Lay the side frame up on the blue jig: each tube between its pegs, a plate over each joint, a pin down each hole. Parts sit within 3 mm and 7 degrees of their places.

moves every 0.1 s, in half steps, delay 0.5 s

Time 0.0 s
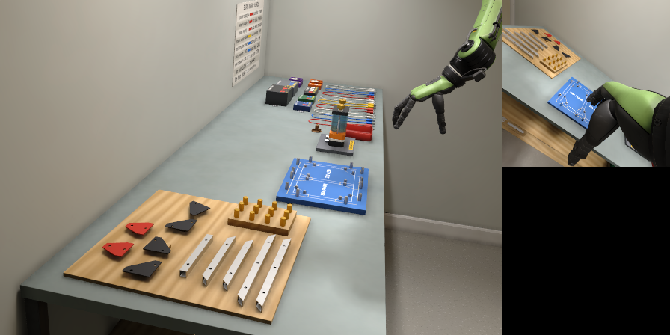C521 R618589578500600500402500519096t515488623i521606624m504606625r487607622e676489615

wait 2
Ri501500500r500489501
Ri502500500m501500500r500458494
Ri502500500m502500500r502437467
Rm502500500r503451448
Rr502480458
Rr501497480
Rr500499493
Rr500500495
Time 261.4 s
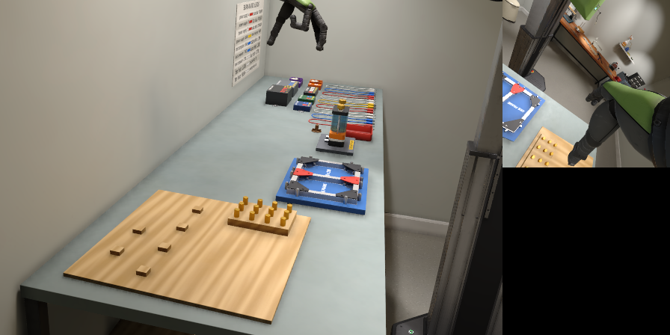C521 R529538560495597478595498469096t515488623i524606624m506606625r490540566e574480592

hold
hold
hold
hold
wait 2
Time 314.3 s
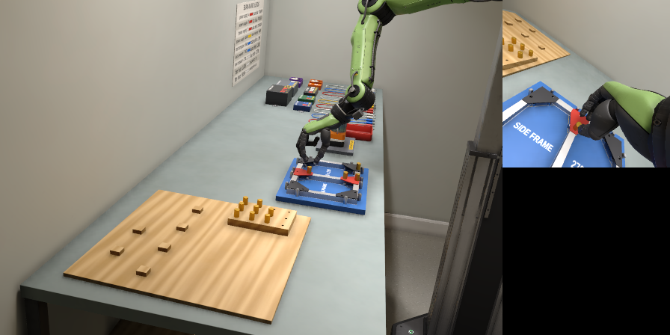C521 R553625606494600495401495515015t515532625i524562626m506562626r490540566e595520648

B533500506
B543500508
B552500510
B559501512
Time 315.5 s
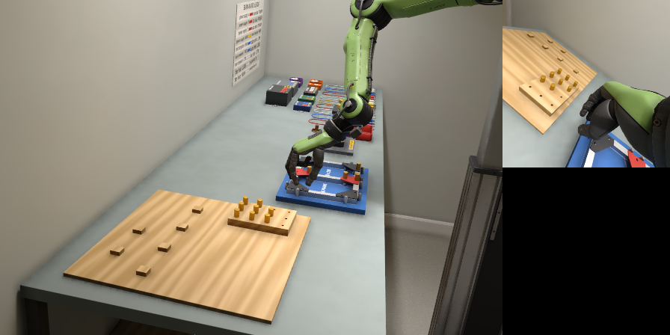C521 R542625557494600494401495509015t515532625i524562626m506562626r490540566e581519605

B540500508
B531500507
R500498504 B520500505
hold
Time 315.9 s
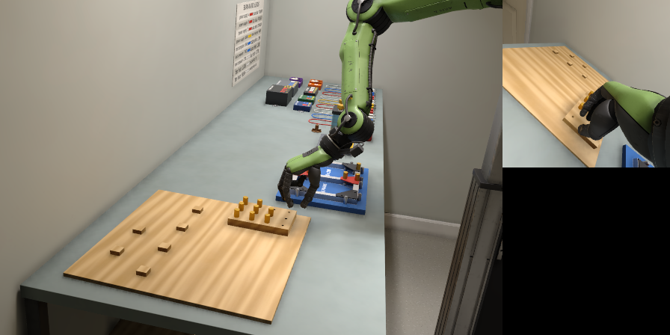C521 R535625524495600494400495505015t515532625i524562626m506562626r490540566e573519573

B501500493
B499500481
B500500465
R499500502 B500500452
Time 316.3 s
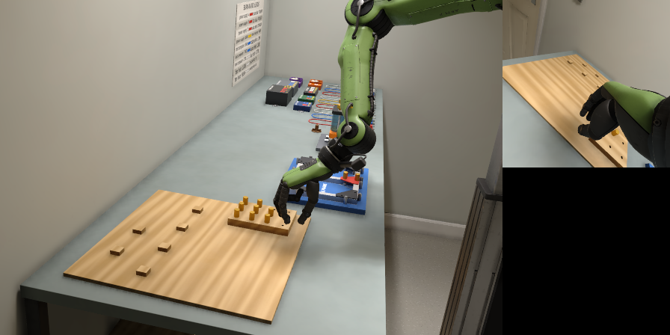C521 R532625505495600495400495503015t515532625i524562626m506562626r490540566e568519553

B500500440
B500500432
R501498503 B500500426
B500500423
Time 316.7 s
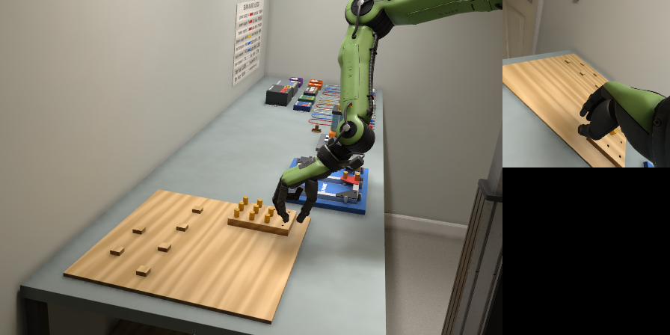C521 R532625510495600494400495507015t515532625i524562626m506562626r490540566e568519553

B500500422
R501500498 B500500424
B500500430
B500500438
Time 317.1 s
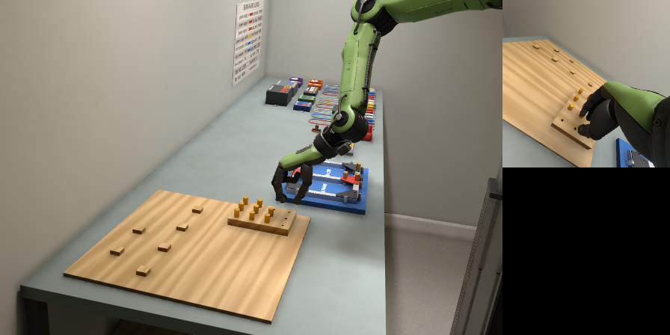C521 R533625537494600496403495524015t515532625i524562626m506562626r490540566e575519571

B500500449
B500500461
R500500496 B500500475
hold
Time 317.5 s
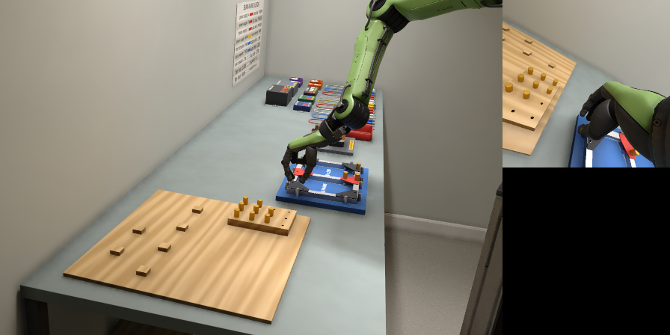C521 R541625570493600497411495545015t515532625i524562626m506562626r490540566e590519593

R498500495
R499498497
hold
hold
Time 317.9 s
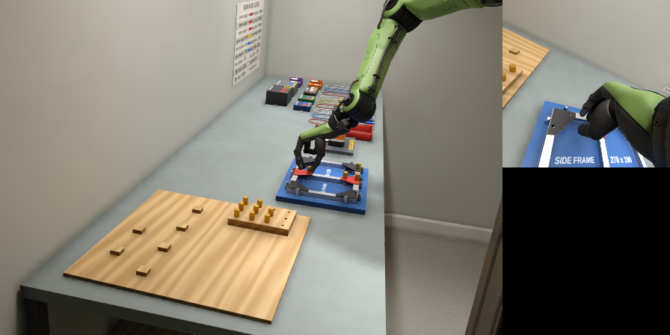C521 R549625589493600498418495557015t515532625i524562626m506562626r490540566e602519607

hold
R492500484501498503500
R480500466501496503500
R469498444502494505500
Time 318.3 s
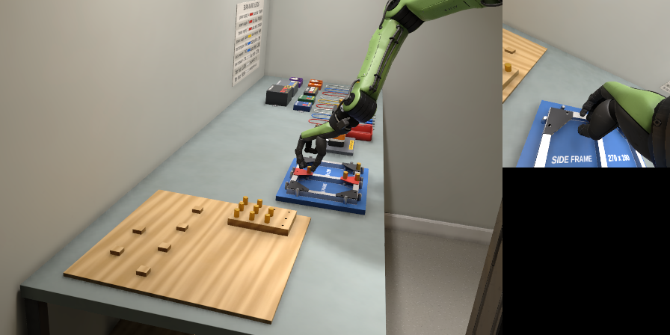C521 R549625589492600498418495558015t515532625i524562626m506562626r490540566e604519608

R461498432503492503500
R453498420503490503500
R448498416503490503500
R445498414504492502500
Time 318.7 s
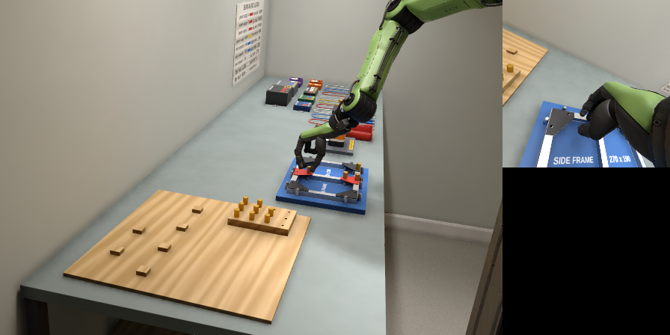C521 R548625587492600498418494557015t515532625i524562626m506562626r490540566e604520608

R445498414503492499500
R443498413501492498500
R442498415502490496500
R444498416502490494500
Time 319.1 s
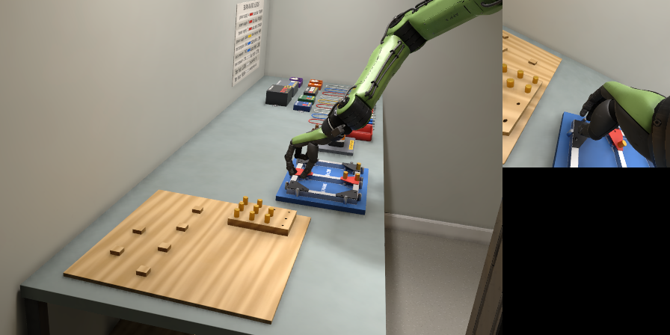C521 R540624573489599500415491551015t515532625i524562626m506562626r490540566e607532604

R444496416500490494500
R441498417500492494500
R444500420499492491500
R456508434499492491500
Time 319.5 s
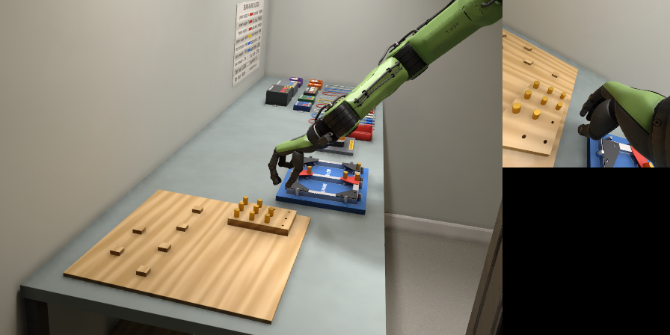C521 R528625555490599501412491546015t515532625i524562626m506562626r490540566e606548591

R469514455499492493500
R482514475
R492510488498498499500
R498506495498500499500
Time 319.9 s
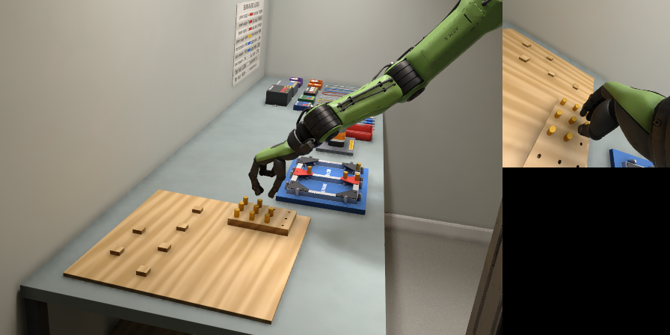C521 R516624537495600501409495541015t515532625i524562626m506562626r490540566e601558573

hold
hold
hold
hold
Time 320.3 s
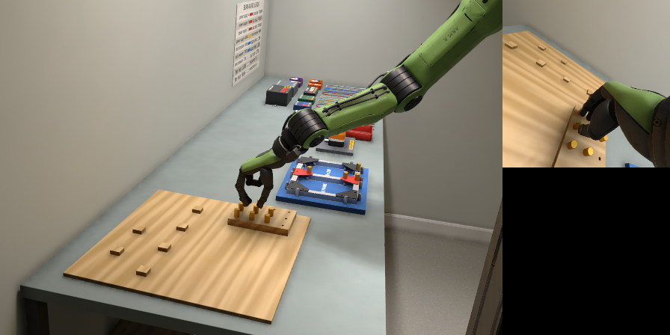C521 R510627529500600500407500536015t515532625i524562626m506562626r490540566e595561559

hold
hold
R502510505500496500500
R503520508500494500500
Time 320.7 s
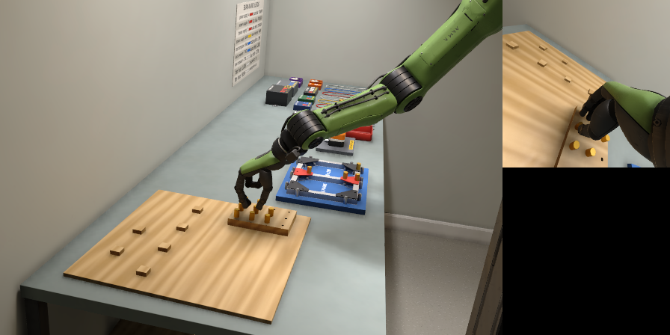C521 R510628528500600500407500537015t515532625i524562626m506562626r490540566e595561558

R502526505500492500500
R502524501500492500500
R500516500500492500500
R500510500
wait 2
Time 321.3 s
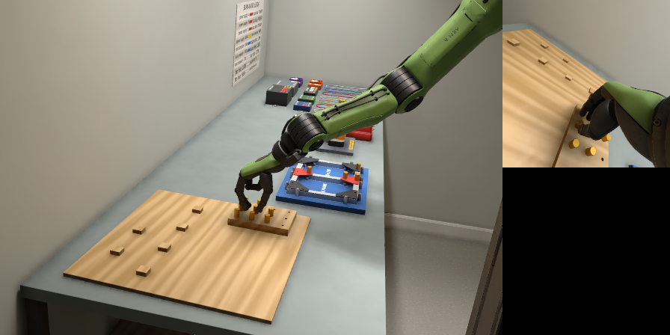C521 R511630529500600500406500534015t515532625i524562626m506562626r490540566e595561558

hold
Rt500506500i500494500m500495500
hold
Rt500506500i500494500m500494500
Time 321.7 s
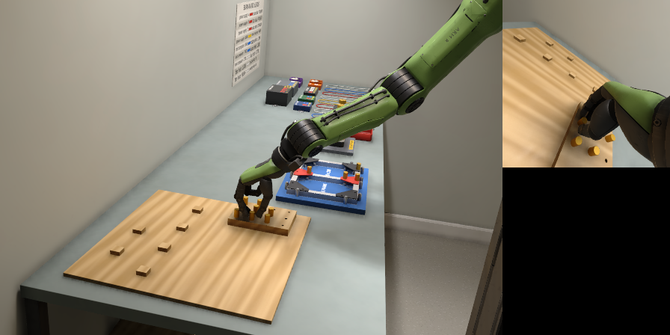C521 R511634529500600500405500530015t515532625i524562626m506562626r490540566e596562557

Rt500501500i500499500m500494500
Rm500494499
Rt501506499i499496499m500499499
Rt501512496i499493498m500498498r500500499
Rt501514496i499492498m500497498r500500497
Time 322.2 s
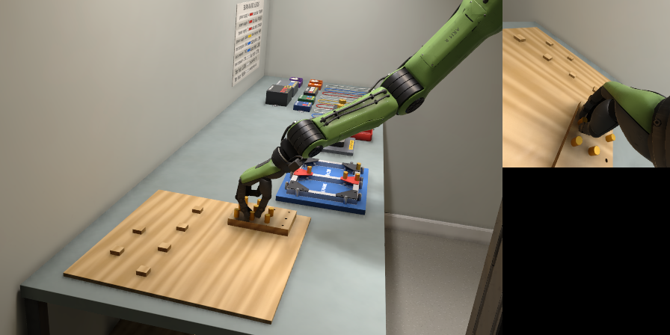C521 R511634529500600500405500530007t515535625i524558626m506557626r490540566e596562557

hold
Rt501511496i498492497r500500497
R500494500500502500500r500500497
R500484500500506500500t502510497
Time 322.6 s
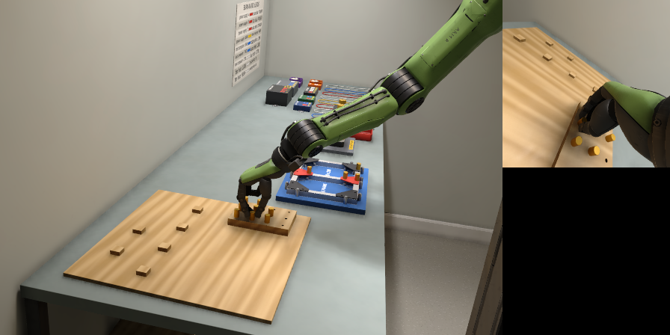C521 R511634529500600500405500530005t515536625i524557626m506555626r490540566e596562557

R500474500500510500500r500501497
R500466500500512500500
R501458509501510503500
R500450526504502510500r500501498
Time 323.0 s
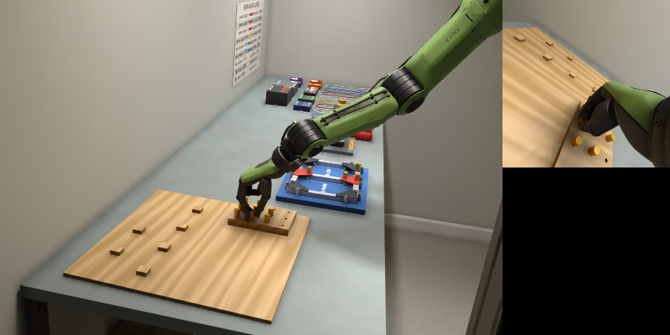C521 R511634529500600500405500530003t514538624i525557626m506554625r490540562e596562557

R503452551506492516500
R509464577507482520500
R515482595505476519500t503512496i498491497r500501499
R516498602503474514500m499496498r500501499
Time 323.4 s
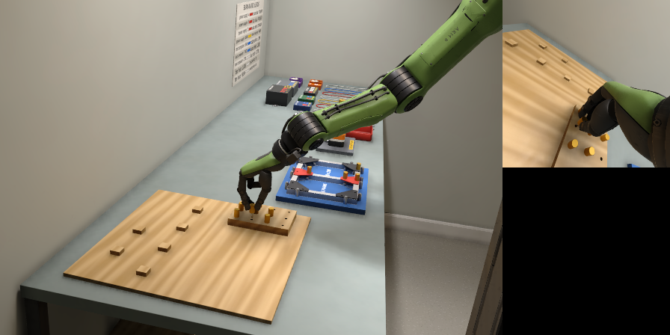C521 R510628529500600500407500537003t514538625i525557626m506554625r490541559e595561559

R516504602501474509500
R512504602500474504500
R509502603500474500500t503513495i497489496
R506500604500474496500t503514495
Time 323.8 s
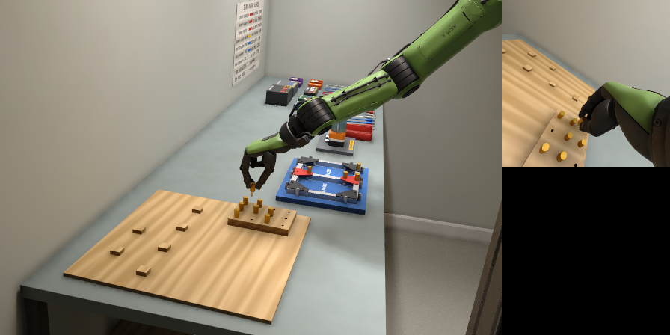C521 R511619542487599504405487529003t514538625i525557626m506554625r490542557e598556573

R506498604499476493500i496488495
R507498603498476490500
R512500600498478488500
R519500599498478488500i497489496
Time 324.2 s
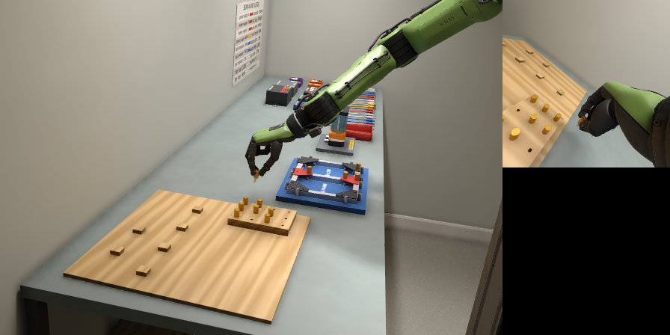C521 R514619563481598502403481511002t514538624i525557626m506553624r490543556e600540593

R526500598499478491500
R536498595499480491500
R546500593499482493500
R554498590498482495500
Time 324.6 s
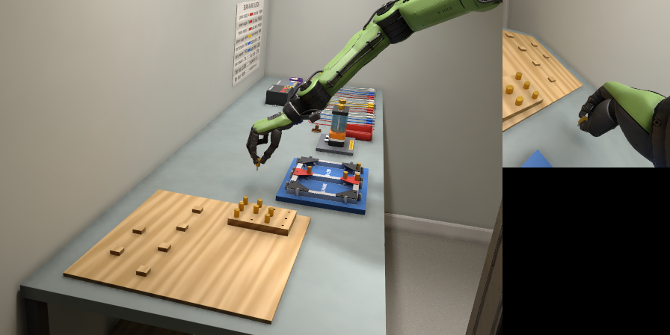C521 R515620585487599498401486493001t514539624i524558626m505552624r490543556e597525601

R560498584500482496500i497487496m501499500
R568498580501484498500
R572498576501484498500
R577498569500486500500
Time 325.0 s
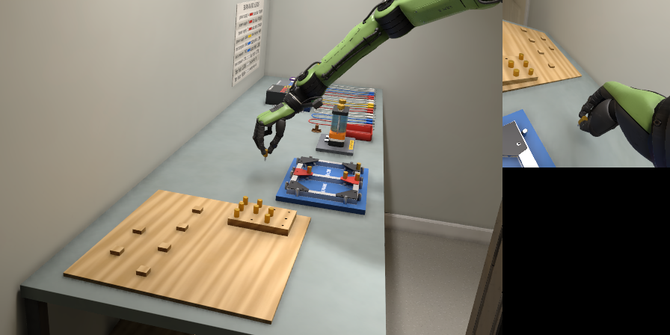C521 R522619605494600495402493479001t514539624i524558626m505552624r490543556e597522603

R580502562502488501500
R586514553504490502500
R580522538506492502500
R564526522
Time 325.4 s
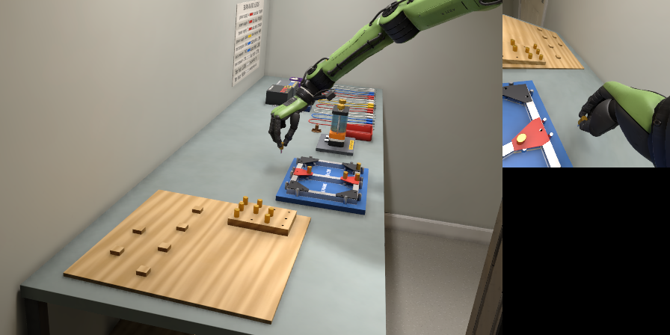C521 R535619623497600494406495467001t515539624i524559627m506551624r490543556e601525604

R543522511504498502500t502508497i498489495m500503501
R524516504
R511510500
Ri497487496
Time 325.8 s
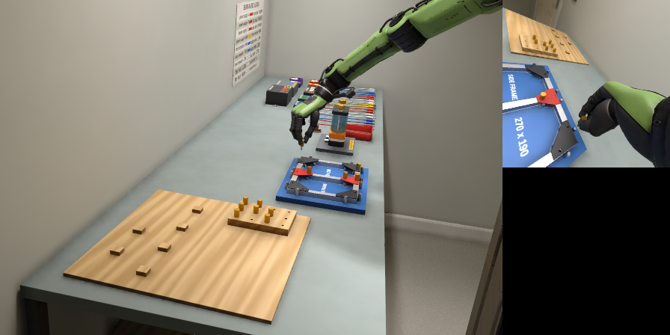C521 R552621635496600496409495459001t515539624i524559627m506551624r490543556e607531604

hold
hold
hold
hold
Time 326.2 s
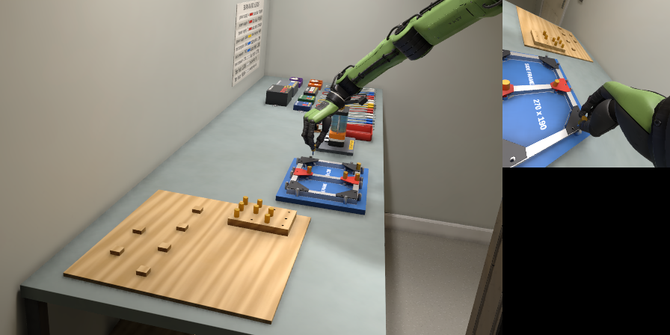C521 R560625638495600497410495457002t515539624i525558626m506552624r490543556e612535603

hold
hold
R502500501496506500500
R502502501494514500500
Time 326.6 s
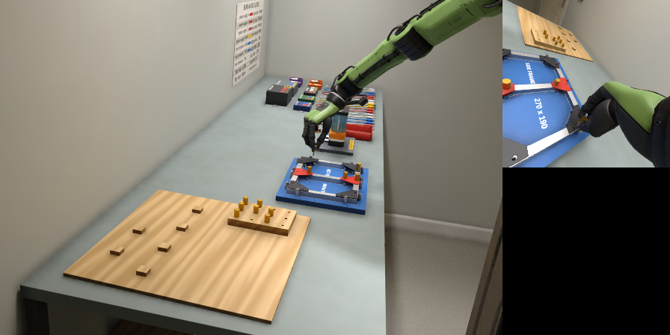C521 R560625638495600498410495458001t514539624i525557626m506553624r490543556e612536603

R502506501492518499500
R503506499492518499500
R503506499490518498500
R502504501493516497500
R502508501494514498500
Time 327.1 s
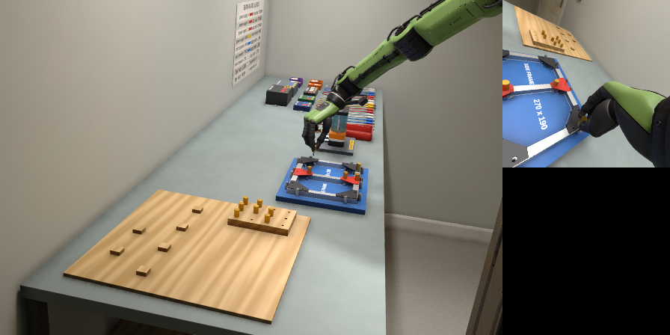C521 R560625638495600496408494460001t514539624i525557626m506553624r490543556e612536603

R501514498498512499500t503510498
R501518498500512500500
R500516500501510498500
R500514500501508498500t504510497
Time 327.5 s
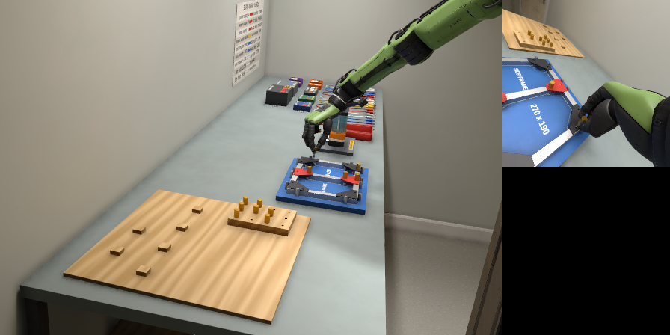C521 R560627638496599490404493473001t514539624i525557626m506553624r490543556e612538602

R500510500500506500500i496488495
hold
Ri497489495
hold
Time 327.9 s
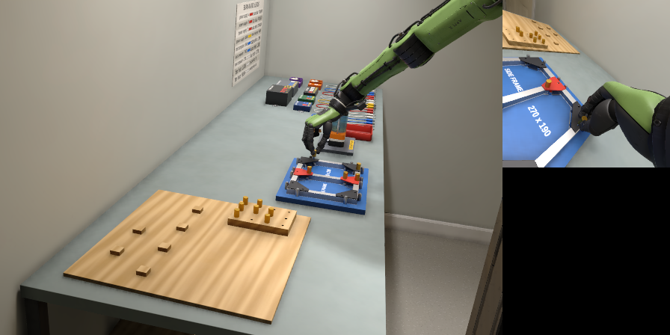C521 R561630638496599489402494482001t514539624i525557626m506553625r490543556e612540600

hold
Ri496488496m500500501
Rt502504498i498495498m500500501
Rt500499500i500501500m500501500
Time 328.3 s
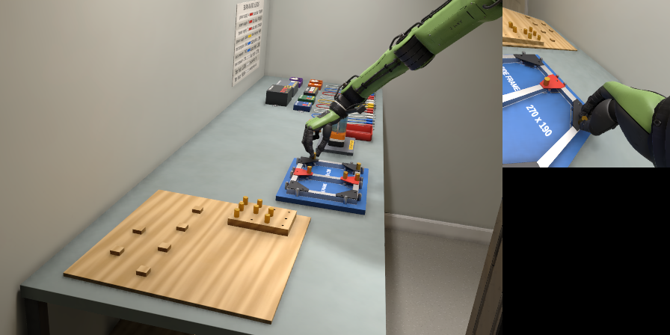C521 R561631638496599489401494485001t514539624i525558626m506553625r490543556e613541600

Rt500498500i501501500m500503500
Rt500497500i500502500m500504500
Rt500496500i500503499m500505500
Rt500495500i499504499m500507500r500499503
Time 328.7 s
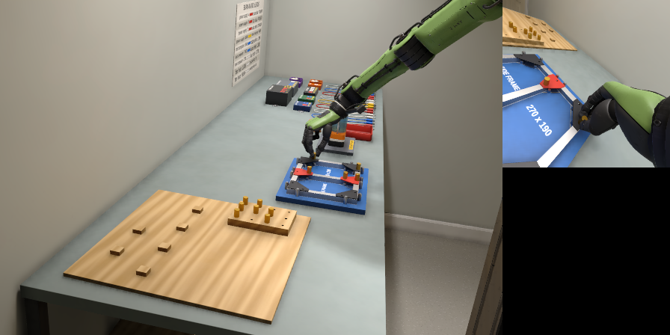C521 R561631638496599489401494485001t514539624i525558626m506553625r490543556e613541600

Ri499502499r500499505
Rt501498500i499500500r500499505
Ri499498500r500499505
Rm501500501r500499505
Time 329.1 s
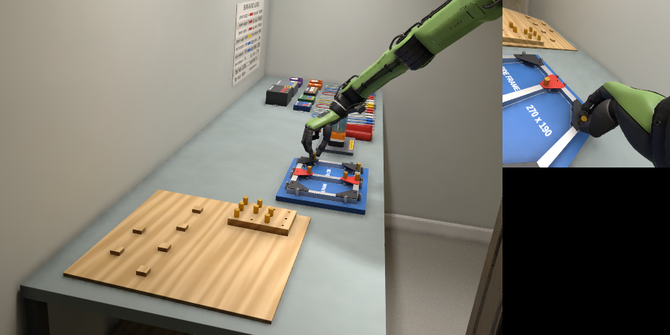C521 R560631638496599489401494485007t514536624i525561626m506556625r490543556e613541600

R500496500500498500500r500499504
R501490498500494500500
R500482500500488500500
R498478499500486500500
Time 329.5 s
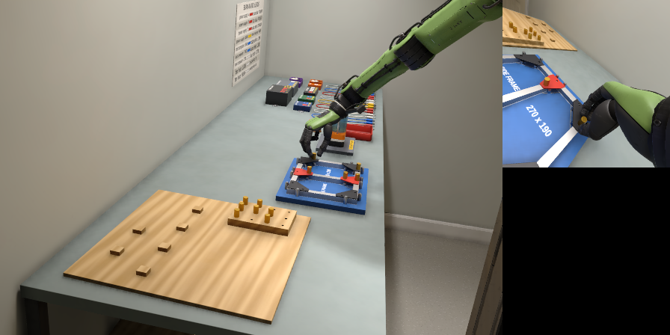C521 R560631638496599489401494485015t515532624i524563625m506562625r490542561e613541600

R480476492500488500500
R456478482498496499500
R430482466499502497500
R416488452499506497500
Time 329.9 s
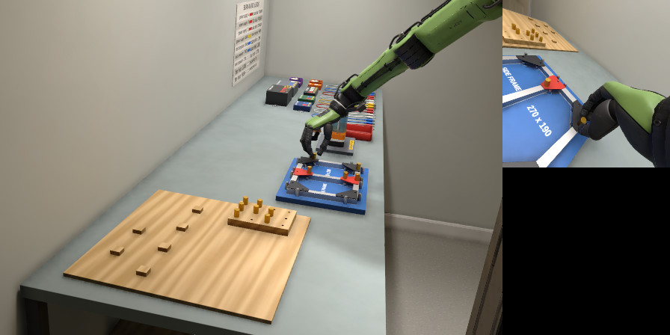C521 R561630638496599489402494482014t515532624i524562625m507562626r490540566e613541600

R412494440500510500500
R416498432499512502500
R421500424501512503500
R425500419503514503500
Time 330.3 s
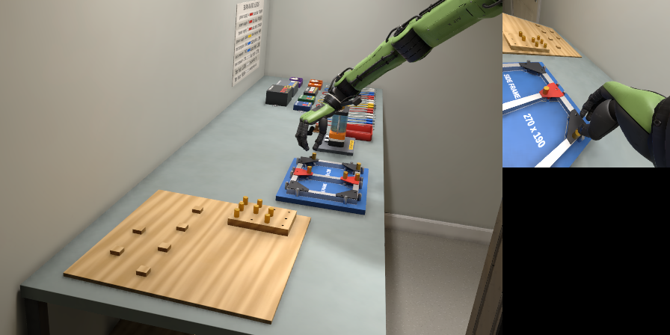C521 R554626635497599488403494477014t515532624i524562625m507562626r490540566e611537602

R431500415504514506500
R437498411503516508500
R443498407505518509500
R451498404504518510500
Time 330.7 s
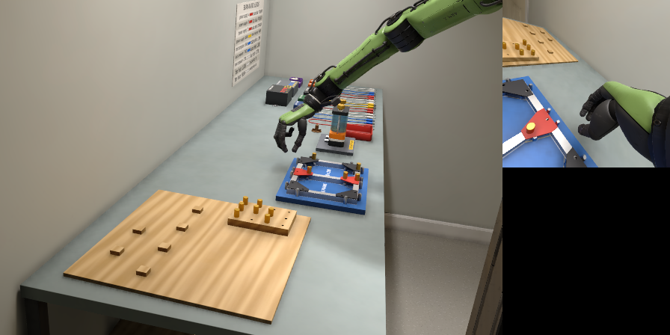C521 R537625622497599488402495483014t515532624i524562625m507562626r490540566e605530604

R457498400504518512500
R462498398504520512500
R468498396504522510500
R470498394505522509500
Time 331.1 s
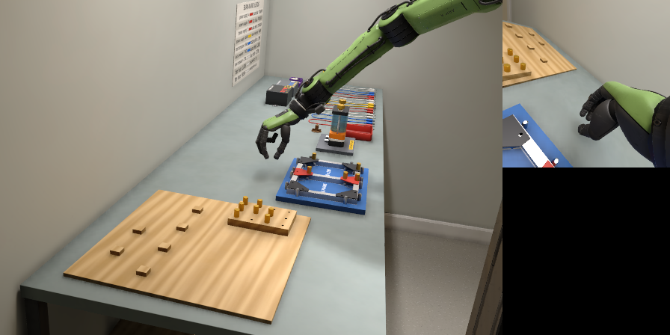C521 R523624605492599491401491494014t515532624i524562625m507562626r490540566e601527603

R471500393505522504500
R471500393504522502500
R470500394502522496500
R470500394499522491500
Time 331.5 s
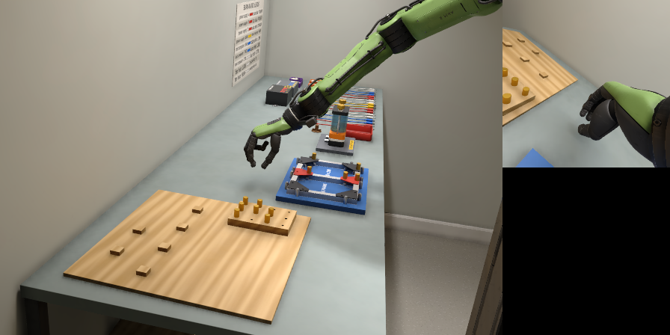C521 R514624584483598496402483507014t515532624i524562625m507562626r490540566e599531600

R470502394499522487500
R472502395497520481500
R479508411495516481500
R485514431494512482500
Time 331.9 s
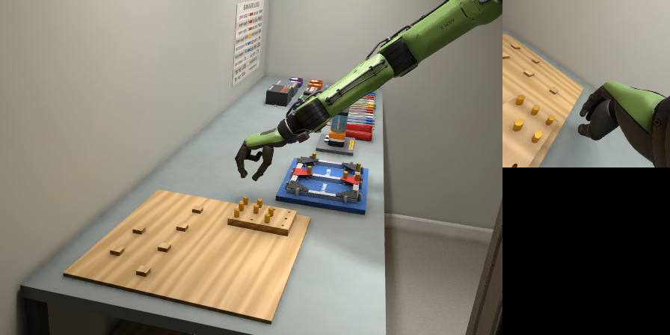C521 R508624562480598502405481523014t515532624i524562625m507562626r490540566e599545588

R494514458496508488500
R498510478497504492500
R501506492
hold
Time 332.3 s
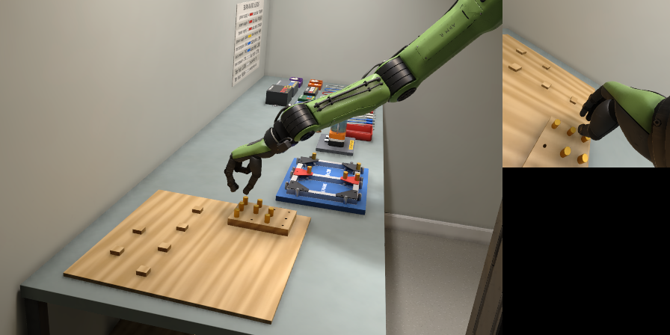C521 R502625540492600502408491537014t515532624i524562625m507562626r490540566e593557566

hold
hold
R500500500
hold
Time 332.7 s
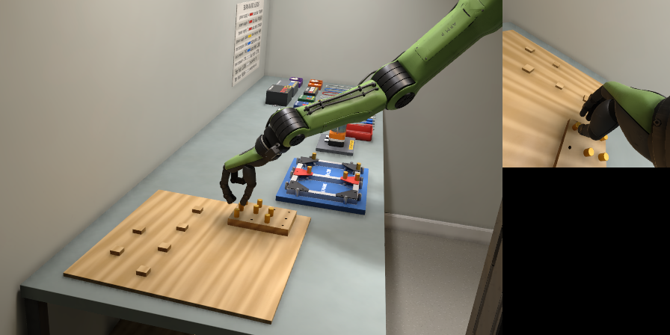C521 R501628532500600500409500542014t515532624i524562625m507562626r490540566e588558553

R500500500
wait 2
R501510498500496500500
R503520499500494500500
R503526499500492500500
R502524501500492500500
R500518500500494500500
R500510500500496500500
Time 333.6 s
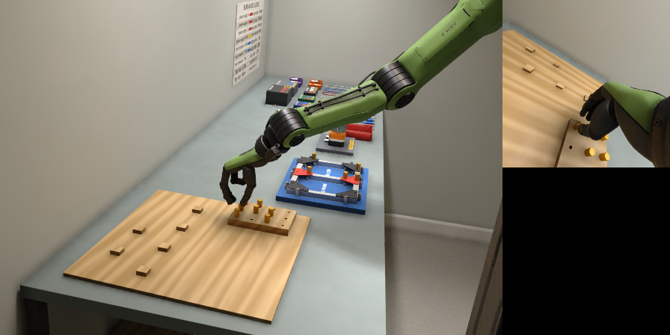C521 R501628532500600500409500542014t515532624i524562625m507562626r490540566e588558552

hold
hold
hold
Rt500505500i500495500m500494500
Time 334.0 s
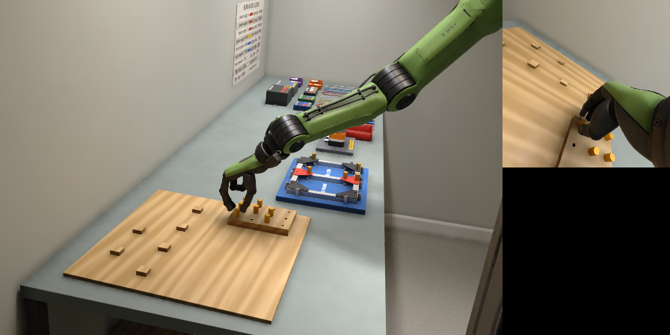C521 R501632532500600500407500537014t515532624i524562625m507562626r490540566e589558551

hold
R500500500t500505500i500495500m500494500
Rt500499500i500495500m500499499
Rt500504498i499498499m499497498
Rt501510496i499497498m499495497r500500498
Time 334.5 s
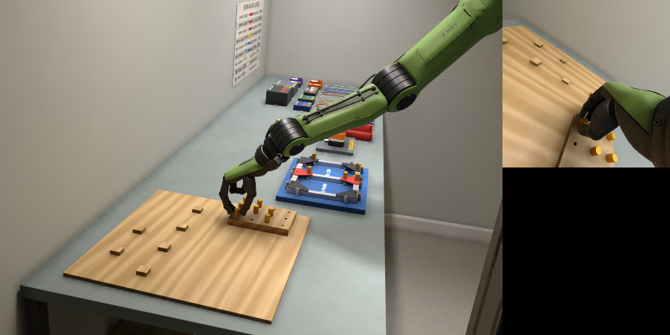C521 R501634532500600500406500535014t515532624i524561625m507561626r490540566e589558550

Rt501513496r500500497
Rt501510497i499496498r500500497
Ri499495498r500500497
Rr500500497
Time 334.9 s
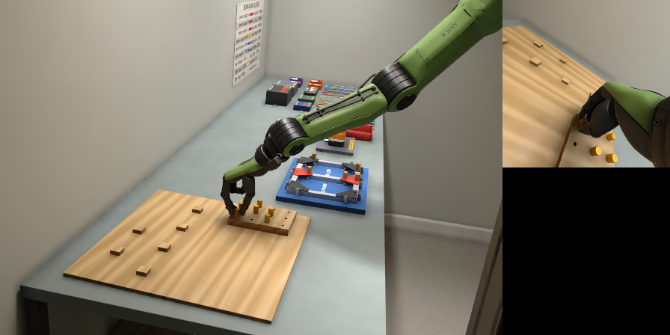C521 R501634532500600500406500535007t515534625i524556626m507557626r490540566e588558550

R500494500r500500497
R500484500500504500500
R500472500500510500500r500501497
R502464501500514500500
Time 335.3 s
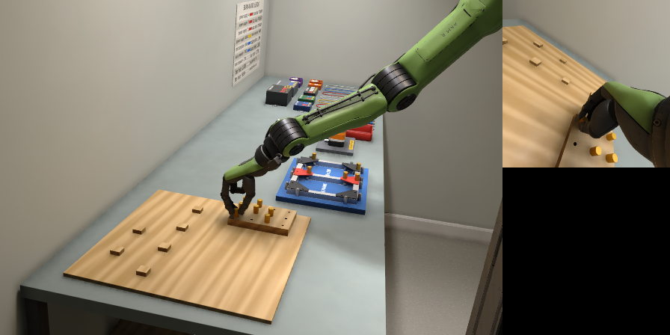C521 R501634532500600500406500535004t515537624i524557625m506556625r490540563e588558550

R504460502501508503500
R508462508502496510500r500501498
R515466521504484517500
R525470539505476519500
